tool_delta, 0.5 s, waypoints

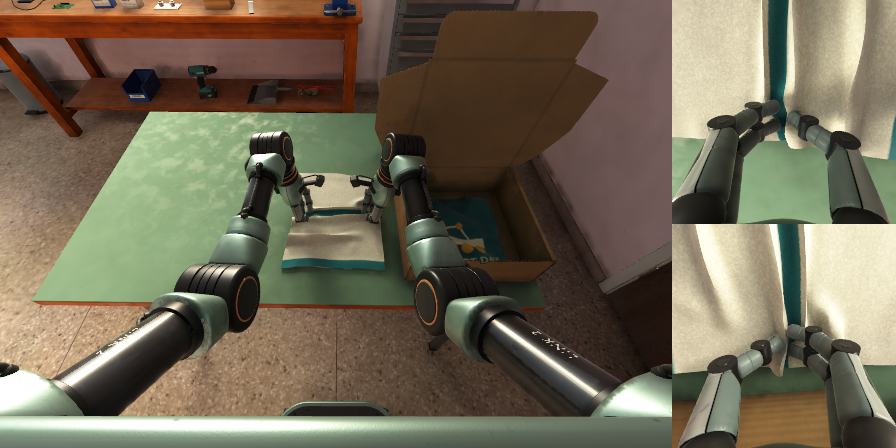R 89 644 493, -21 98 5, 3 -4 100, 3, tips 0 -9 143, 12 11 145, -12 10 145. L -83 644 495, 21 98 4, 0 4 -100, 7, tips 0 13 145, 12 -13 146, -12 -11 146. Base. Head 0 54. Camera 664, 0 81 58, 100 0 0

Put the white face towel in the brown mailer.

R500505502500500500497t500523487i500480491m500480491 L499496502500500500493t500473486i500522490m500521491 B500500500
